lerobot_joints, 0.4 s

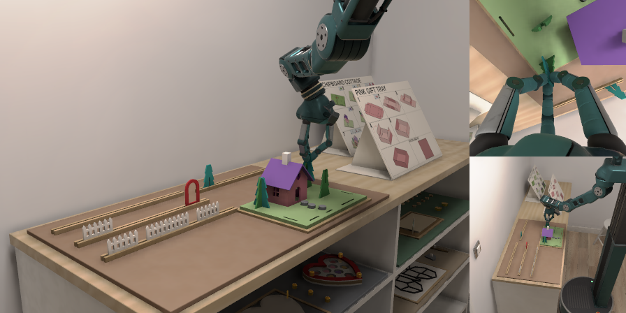R joints 41 39 45 -30 -99 -65, 417 -348 912, 11 4 -99, 91 39 11, 0, tips 0 -7 150, 10 6 152, -6 4 150. Torso joints 816. Base. Camera -107 744 1193, 56 -80 -23, -82 -57 -1
{"j1.pos": 41.2, "j2.pos": 39.4, "j3.pos": 45.2, "j4.pos": -30.3, "j5.pos": -99.0, "j6.pos": -65.1, "grip.pos": 0, "thumb_x.pos": 0.0, "thumb_y.pos": -6.8, "thumb_z.pos": 150.2, "index_x.pos": 10.2, "index_y.pos": 5.9, "index_z.pos": 152.2, "middle_x.pos": -6.1, "middle_y.pos": 3.5, "middle_z.pos": 149.9, "t1.pos": 815.8, "forward.pos": 0.0, "left.pos": 0.0, "turn_left.pos": 0.0}

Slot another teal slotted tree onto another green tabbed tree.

{"j1.pos": 41.1, "j2.pos": 40.1, "j3.pos": 42.2, "j4.pos": -30.2, "j5.pos": -97.0, "j6.pos": -63.9, "grip.pos": 1, "thumb_x.pos": 0.0, "thumb_y.pos": 5.0, "thumb_z.pos": 143.9, "index_x.pos": -10.8, "index_y.pos": -6.1, "index_z.pos": 138.2, "middle_x.pos": 9.0, "middle_y.pos": -5.8, "middle_z.pos": 139.1, "t1.pos": 815.8, "forward.pos": 0.0, "left.pos": 0.0, "turn_left.pos": 0.0}
